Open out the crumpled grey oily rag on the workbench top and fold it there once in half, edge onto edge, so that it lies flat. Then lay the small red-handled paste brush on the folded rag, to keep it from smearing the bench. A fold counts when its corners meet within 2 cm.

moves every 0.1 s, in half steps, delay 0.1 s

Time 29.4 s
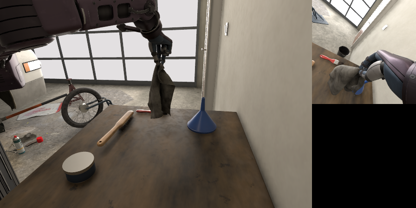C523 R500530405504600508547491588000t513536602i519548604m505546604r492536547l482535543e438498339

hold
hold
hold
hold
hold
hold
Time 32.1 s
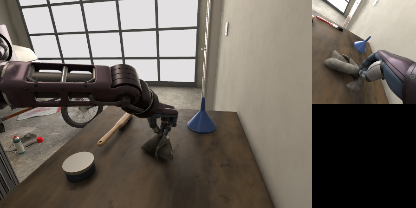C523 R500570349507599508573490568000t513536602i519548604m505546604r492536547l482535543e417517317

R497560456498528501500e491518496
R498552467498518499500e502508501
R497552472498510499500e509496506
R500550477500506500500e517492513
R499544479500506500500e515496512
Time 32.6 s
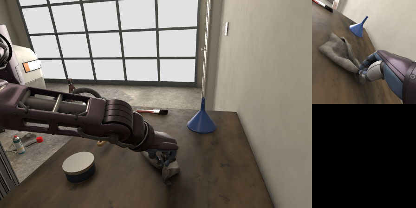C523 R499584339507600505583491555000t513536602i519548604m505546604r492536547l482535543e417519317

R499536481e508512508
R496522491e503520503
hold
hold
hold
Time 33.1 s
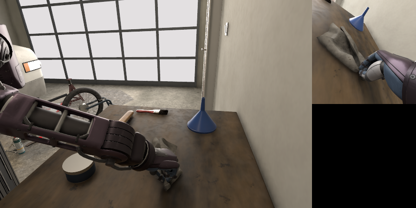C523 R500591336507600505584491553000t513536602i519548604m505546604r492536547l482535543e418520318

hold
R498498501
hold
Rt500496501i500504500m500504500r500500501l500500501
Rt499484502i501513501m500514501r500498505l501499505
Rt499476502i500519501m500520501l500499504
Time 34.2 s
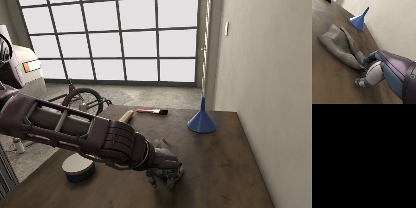C523 R500591336507600505584492553044t512511604i520567605m505568605r492533555l482533550e418521318

Rl500500501
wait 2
R496496501500502500500
R496486499498506499500
R497476503500508500500
R496458509500512500500
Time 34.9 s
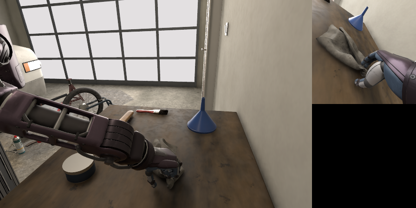C523 R500588337507600504586492550044t512511604i520567605m505568605r492533556l482533550e418518317

R492438514500518500500
R487422517498526501500e457518476
R484418529497532503500e463520482
R479426540496534507500e477524492
R478436546496534509500e488514497
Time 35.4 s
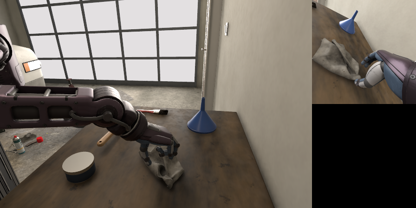C523 R496573341505600502594495532044t512511604i520567605m505568605r492533556l482533550e409523313

R478444544498530508500
R483458535498522506500
R488474524499514504500
R493486513
R496494507499502502500
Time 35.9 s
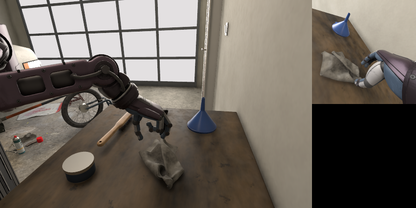C523 R493565348501600500599499516044t512511604i520567605m505568605r492533556l482533550e410523313

hold
R499500502
hold
R499500502
Re501518504
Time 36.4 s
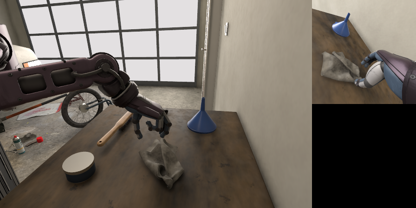C523 R493564348500600500599500516044t512511604i520567605m505568605r492533556l482533550e410523313

Re498530506
Re500536508
Rt500504500i500496500m500496500e500532508
R498502506500496500500t500512500i500488500m500488500
R499506510500490500500t500512500i500488500m500488500
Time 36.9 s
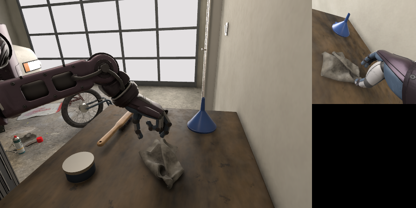C523 R493565349500600500599500517035t512515604i520563606m505563606r492533556l482533550e410529315

R500512516500480500500t500511500i500489500m500489500
R500518523500470500500t500503500
R501522529500464500500t500503500
R502524532500462500500t500500499i500498499m500498499
R502524533500460500500t501513496i499493498m500493497r500500498l500500499
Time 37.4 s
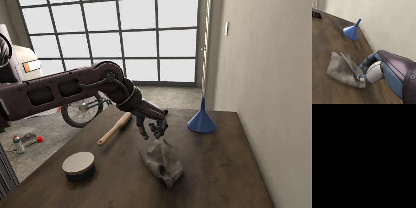C523 R493569354500600500592500539015t513525604i520552605m505552605r492533556l482533550e412528316

R500524533500460500500t500503499i500498499m500498499r500500499
R500524533500458500500t501513496i499494498m499494497r500501498l500500498
R500524531500460500500t502519492i499490496m499491496r500500498l501500498
R501524529500462500500t503520491r500500497e531470514
R501522529500464500500t499489504i501507502m501507503r500500502l500500502e527480515
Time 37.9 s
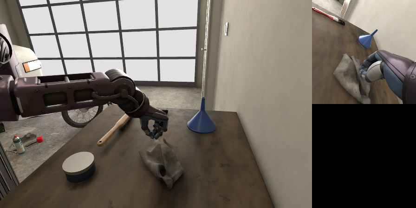C523 R493575361500600499574501567000t513540599i520545603m505543602r492534553l482533548e418522318

R500520525500464500500r500500502l500500502e524512519
R500522525500462500500e519548523
R500524525500460500500m500503501r500500501
R500522525500460500500
R500524525500464500500
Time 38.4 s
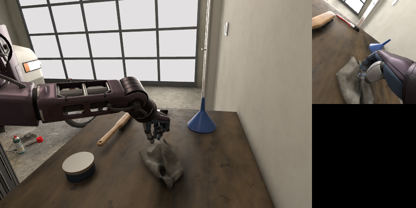C523 R494581366500600499550501587012t512527604i520552605m505552605r492534555l482533550e422530323

R499534527500472500500
R500544525500482500500
R498552516
R498550508
R498544501
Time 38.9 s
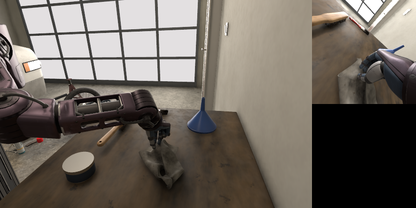C523 R494591371500600500537500593012t512527604i520552605m505552605r492534555l482533550e425540330

R498528501
R498514501
Rm500501501
Ri500501501
hold
R497510497t500493500i500509501m500510501
R492510483t501478500i500524500m500524501
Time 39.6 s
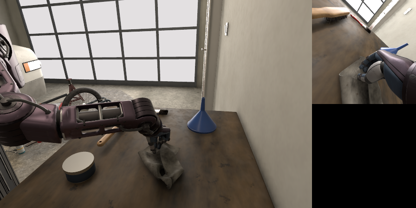C523 R494593371500600500538500593012t512526604i520551605m505551604r492534555l482533550e425541331

R485508469t501463498i499540497m500538499
R483508461t502455493i499545494m500548495
R483508462t501470493i498535491m500541492
R487506472t500491497i500515494m500529491
R491502485t499506503i501494503m500512495
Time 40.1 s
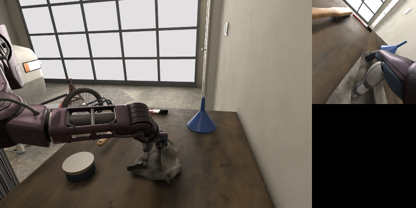C523 R491594363500600500538500593081t514480599i518601598m505605599r492534555l482533550e421539326

R495500495t499509504i502488506m500493504
R496498499t499508503i501489505m500481508
R498486499t499507503i501493503m500481508
R500470500t500506502i500494502m500487504
R499454502t500502501i500497501m500490503
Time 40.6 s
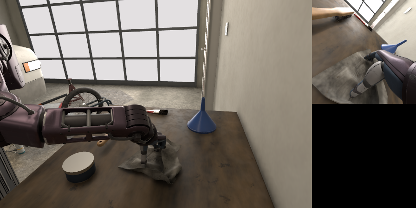C523 R491593362500600500538500593081t512489603i520590604m505594604r492534555l482533550e421537325

R499444502t500499500i500499500m500496501
R497458503i500501500m500499500
Rm500501500
Ri500501500
Rm500501500
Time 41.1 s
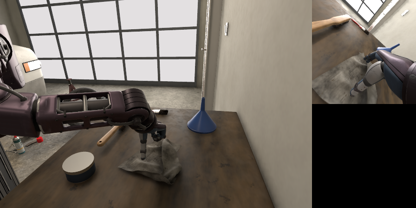C523 R491585362500600500538500593081t513489603i520589604m505589606r492534555l482533550e421532323

hold
R497490497t500512501i500488501m500488500
R497478487
R497472479500506500500t500514501i500488500m500489500
R497476479500518500500t500512500i500490500m500489500
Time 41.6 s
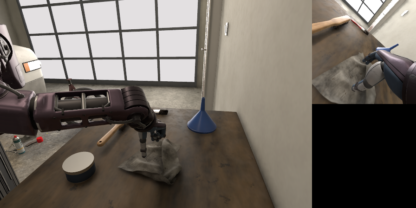C523 R491581359500600500540500592060t513503605i520575605m505577606r492534555l482533550e420529322

R497482481500528500500t500512500i500488500m500488500
R495482478500536500500t500512500i500488500m500488500e475480477
R494478474500540500500t500504500i500499500m500498500e465500476
R494476466500542500500t501519496i499492498m500491497r500500498l500500499
R494474459500542500500t500503500i500497500m500496500r499500500l500500501
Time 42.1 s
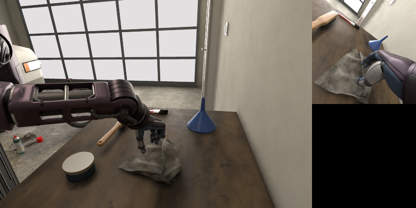C523 R490577353499600500563500578035t513517604i520565605m505565605r492534555l482533550e414526316

R497472458500542500500t500506499i500495499m500495499r499500500l501500500
R495472457498544499500t502519494i499488498m500489497r500500499l500500499
R496474460498542499500t500496500i500500501m500500501r501500500l501500500
R496474460498542499500m500503501l500500501
R496474460500542500500t499486503r500500501l500500501
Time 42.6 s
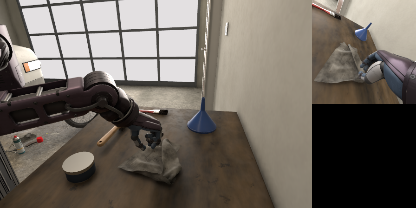C523 R489570342500600500588500548026t513521603i520560606m505560605r492534555l482533550e406531313

R496474460500542500500
R496476462500540500500e483502494
R496480468498534499500
R497484479498524499500i500500499
R499490489500514500500
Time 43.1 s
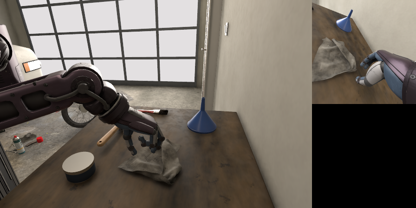C523 R488566334500600500597500524031t513517604i520560606m505561605r492534555l482533550e402532312

R499496496500506500500
R500498500
hold
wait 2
R501504504500494500500
R502510507500488500500
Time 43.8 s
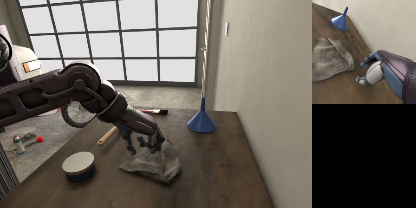C523 R488565333500600500598500521031t513517604i520560605m505561605r492534555l482533550e402533312

R504518509500478500500
R505524512500470500500
R507528514500464500500
R507530514500460500500
R507532514500460500500
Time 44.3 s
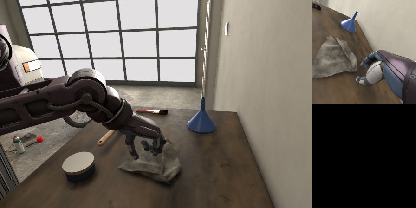C523 R490571336500600500589500545031t513517604i520560605m505561605r492534555l482533550e405532313

R507532514500460500500
R507530514500460500500
R507528514500460500500e534482513
R505526512500460500500e538478514
R505528512500460500500
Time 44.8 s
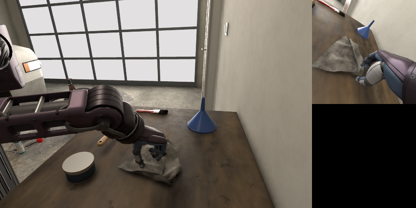C523 R492578338499600500572500569031t513517604i520560605m505561605r492534555l482533550e412529316

R504534509500468500500
R504540509501476498500
R502548507
R500552506500494500500
R499548504
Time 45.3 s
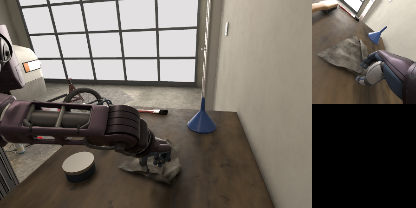C523 R493589340500600500556500583031t513517604i520560605m505561605r492534555l482533550e417531320

R497538503
R497522503
hold
hold
Ri500501501
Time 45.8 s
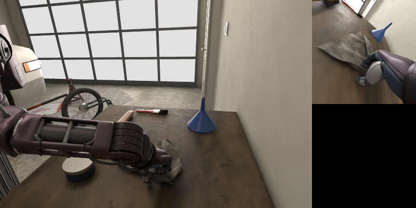C523 R493593340500600500556500583030t512517604i520560605m505561605r492534555l482533550e418535322

Rm501501501
hold
Rt500505500i500496500m500496500
Ri500495500m500495500
Ri500495500m500495500
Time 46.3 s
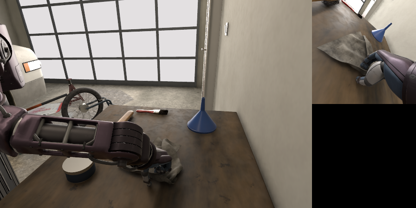C523 R493593340500600500556500583027t513520604i520559605m506559605r492534555l482533550e418535322

Rt500504500i500495500m500495500
Rt500504500i500495500m500495500
Ri500494500m500495500
Rt500504500i500494500m500495500
Rt500504500i500494500m500495500
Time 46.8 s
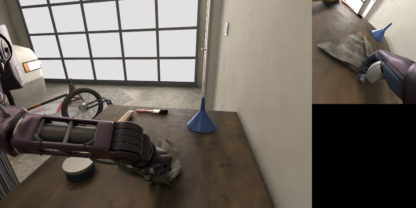C523 R493593341500600500556499583014t513525604i520551606m506552605r492534555l482533550e418535322

Rt500504500i500494500m500495500
Rt500504500i500494500m500495500
Rt500504500i500494499m500495500
Rt500504500i500493499m500494500
Rt500505500i500494498m500494500
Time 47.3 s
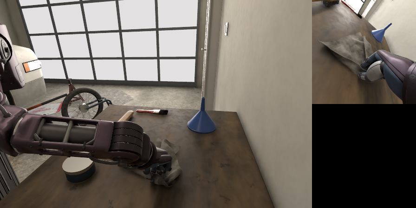C523 R493593340500600500556500583000t513531605i520543606m506544605r492534555l482533550e418535322

Rt500505500m500495500
Rm500498500
Rt500508497i498498499m499496498l500500499
Rt501513496i497495499m499493497r500500498l501500498
hold
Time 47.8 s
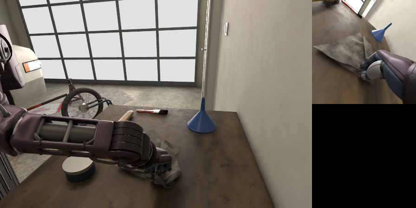C523 R493593340500600500556500583000t513531605i520541605m506541606r492534555l482533549e418535322

Rt501513496r500500497l501500498
Ri499495498l501500498
Rr500500498
Rr500500498l500500498
Rt501514495r500500498l500500498
Ri498495498r500500498
Rr500500498l500500498e505482497
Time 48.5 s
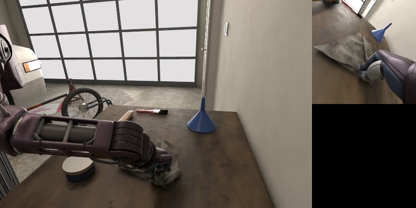C523 R493593340500600500556500583000t513530606i520540605m507540606r492533550l482533545e418535322

Rr500501498l500501498e512464495
Re514458495
Re513464499
Rr500501499l500501499e512472501
Re510476503
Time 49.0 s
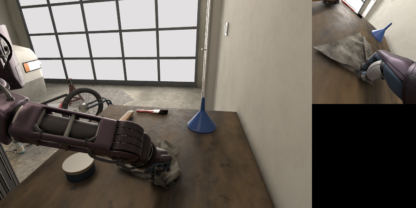C523 R493593340500600500556500583000t513530605i520539605m507540606r492534548l482534543e421526321

Re512484503
Rr499501499l500501500
Re507488504
hold
Rr500501500e507490504
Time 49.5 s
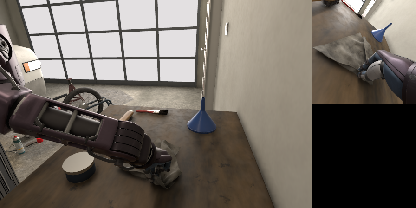C523 R493593340500600500556500583000t513530605i520539605m507540606r491536547l482535543e422521321

hold
Re509494504
hold
Re507492504
hold
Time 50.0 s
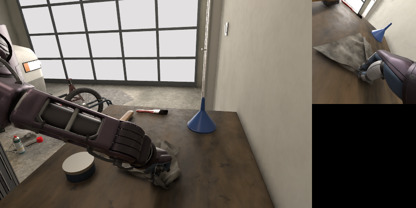C523 R493593340500600500556500583000t513530605i520539605m507540606r491536547l482535543e423519322

R496504499
R492492490499502502500
R487478478499504502500
R482452464500508500500
R481430456500510500500
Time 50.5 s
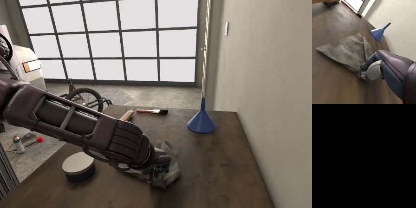C523 R492589336500600500558500582000t513530605i520539605m507540606r491536547l482535543e421515319

R482412464500510500500
R490404481500508500500
R501404511
R511410536499502502500
R521430563499498502500
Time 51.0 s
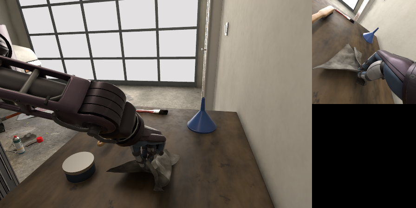C523 R490568334500600500562500578000t513530605i520539605m507540606r491536547l482535543e414506315

R529454580500496500500
R534480593500492500500
R535498598498492501500
R535514598492490506500
R535526598487488509500e566542556
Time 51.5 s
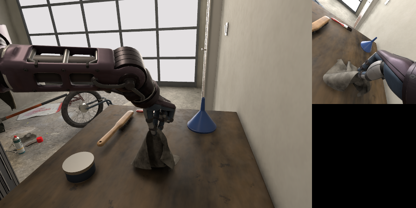C523 R498563354498600498558503582000t513530605i520539605m507540606r491536547l482535543e423513321

R533538595483486510500e573534571
R532544593481486510500e567522575
R525552579481488510500e559526575
R522554568483490508500
R516556556485490509500
